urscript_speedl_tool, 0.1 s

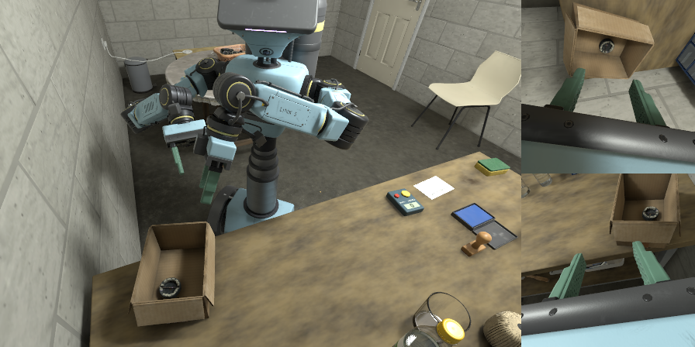R -158 457 541, 33 57 -76, -91 -1 -41, 64. L -101 399 397, -28 89 -37, 23 -31 -92, 60. Camera 648, 2 66 75, 100 -4 0

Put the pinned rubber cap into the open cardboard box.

halt
